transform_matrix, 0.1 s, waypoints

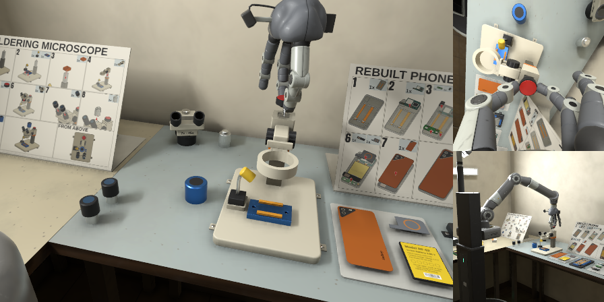R 634 -258 225, 0 0 -100, 97 24 0, 31, tips 0 -29 176, 30 94 176, 0 25 178, -30 94 176. Base. Camera 33 -235 407, 87 13 -47, 18 -98 5
matrix: -0.241 0.971 0.003 0.634 0.971 0.241 -0.001 -0.258 -0.002 0.003 -1.000 0.225; gripper: 0.031; thumb: 0.000 -0.029 0.176; index: 0.030 0.094 0.176; middle: 0.000 0.025 0.178; ring: -0.030 0.094 0.176
base: 0.000 0.000 0.000

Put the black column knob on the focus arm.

matrix: -0.239 0.971 0.009 0.634 0.971 0.239 0.003 -0.258 0.001 0.010 -1.000 0.223; gripper: 0.018; thumb: 0.000 -0.019 0.173; middle: 0.000 0.008 0.172
